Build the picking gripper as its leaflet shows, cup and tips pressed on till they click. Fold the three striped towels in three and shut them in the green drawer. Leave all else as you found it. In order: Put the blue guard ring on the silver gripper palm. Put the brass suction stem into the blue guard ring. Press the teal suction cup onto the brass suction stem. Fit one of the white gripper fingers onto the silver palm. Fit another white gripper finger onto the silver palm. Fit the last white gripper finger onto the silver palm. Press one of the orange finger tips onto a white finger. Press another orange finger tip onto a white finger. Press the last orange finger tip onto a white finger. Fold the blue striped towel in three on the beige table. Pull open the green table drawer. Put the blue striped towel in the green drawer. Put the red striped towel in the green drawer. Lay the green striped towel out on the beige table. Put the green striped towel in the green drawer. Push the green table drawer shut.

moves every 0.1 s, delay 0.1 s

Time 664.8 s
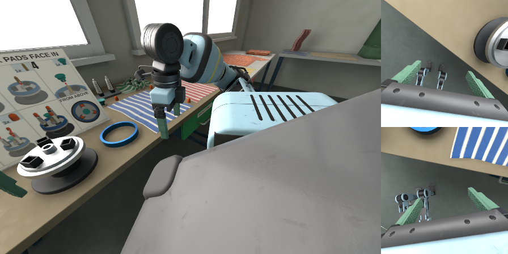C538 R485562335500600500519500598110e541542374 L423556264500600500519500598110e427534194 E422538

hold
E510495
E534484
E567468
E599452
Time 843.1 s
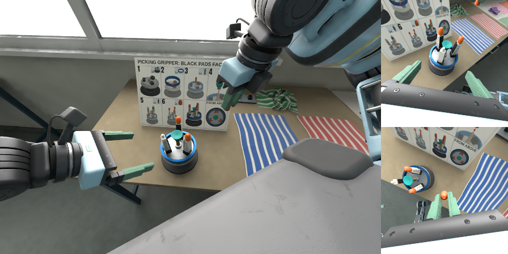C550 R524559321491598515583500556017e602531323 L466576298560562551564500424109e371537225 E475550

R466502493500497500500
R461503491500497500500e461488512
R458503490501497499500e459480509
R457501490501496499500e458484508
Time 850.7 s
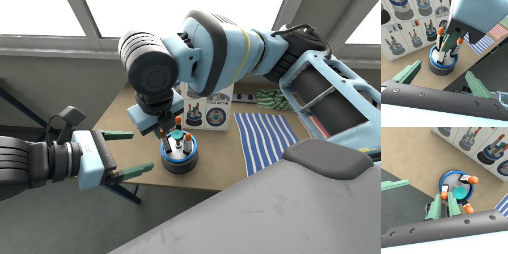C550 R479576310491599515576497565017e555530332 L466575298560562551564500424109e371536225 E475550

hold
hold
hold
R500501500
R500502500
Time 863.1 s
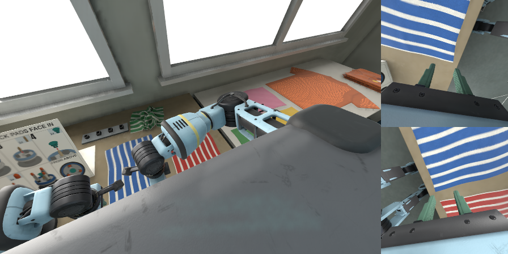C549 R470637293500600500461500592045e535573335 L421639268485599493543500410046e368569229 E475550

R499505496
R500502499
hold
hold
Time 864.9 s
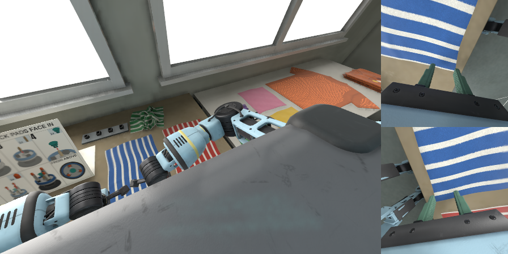C550 R471654292500600500458500591045e535582332 L420654267485599492543500410046e370575228 E475550

R500508500 L501507500
R500505500 L500504501
L500503500
hold
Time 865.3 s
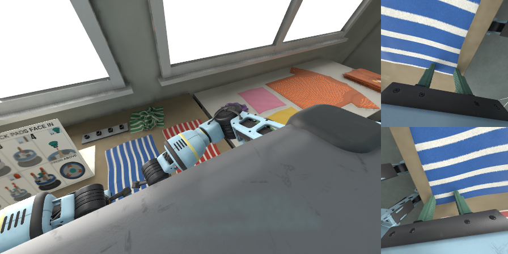C550 R471658291500600500458500591045e535583331 L420658267485599492543500410046e370576229 E475550

hold
L500500500500500500497
R500502500
L499501500
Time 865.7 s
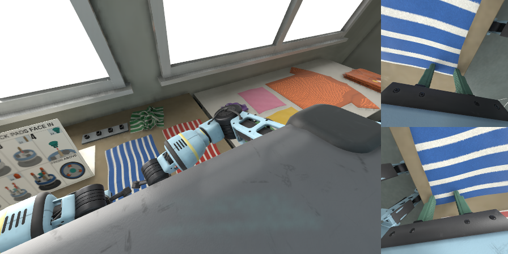C550 R471658291500600500458500591045e535583331 L420658267485599492543500410043e370576229 E475550

R500503500 L499502500
L500502500
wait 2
R500503502500500500493 L499502501500500500493
R499502503 L498502503
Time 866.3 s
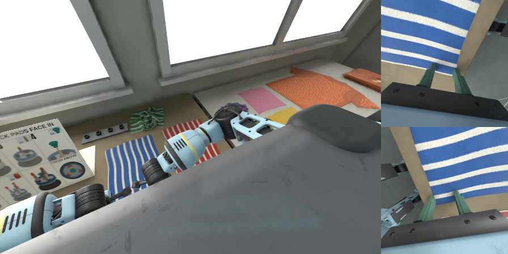C549 R471658292500600500457500590045e535583331 L420658267485599492543500410043e370576229 E475550

R498502504501500500493 L498502504500500501493
R498502505501500500493 L497502504
R498502505500500500493 L497502504501500500493
R499502505500500500493 L497502504
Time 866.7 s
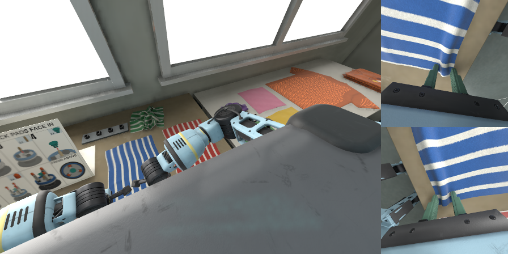C549 R470658293500600500457500590027e535583331 L419658269484598492543500410024e370576230 E475550

R499502504500500500493 L498502504500500500493
R498502505500500500493 L498502504
R498502505501500500493 L497502504500500501494
R498502504501500500493 L497502504
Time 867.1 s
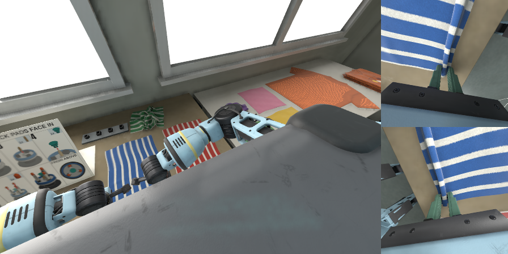C549 R470658295500600500457500590013e535583331 L418658270485599492543500410011e370576230 E475550

R499502504500500500495 L498502504500500500496
R499502505 L498502504
R499502504500500500497 L498502503
L499502502
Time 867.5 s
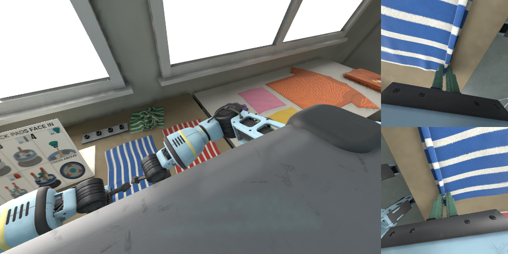C549 R469658296500600500457500590008e535583331 L418658272485599492543500410009e371576231 E475550

R500502502501501500497 L499502501500500500497
hold
R500502501500500500500
hold
hold
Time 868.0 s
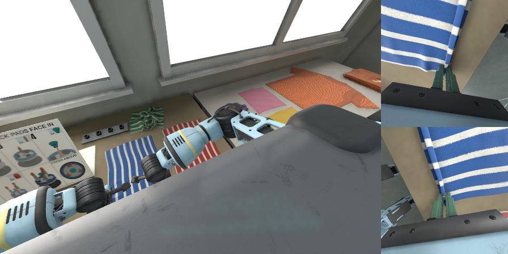C549 R469658296500600500457500590008e535583331 L418658272485599492543500410008e371576231 E475550

R500500502499500500500 L499499501
R500497502498500500500 L499496502499500500500
R499492503497500500500 L499492503497500500500
R499488504496500500500 L499488503495499500500
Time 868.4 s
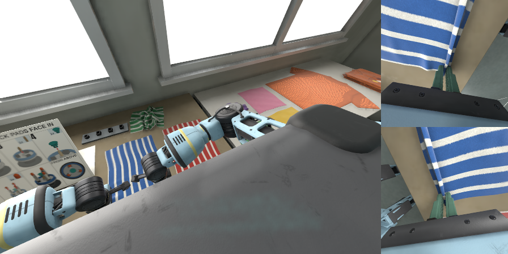C550 R469657296500600498457502590008e536582331 L418657272485598491543498410008e371575231 E475550

R498484506494500500500 L498485505494499499500
R498483507493500499500 L497483507494499498500
R496484510493500499500 L496484509493499499500
R495486512493499500500 L495486511493499499500
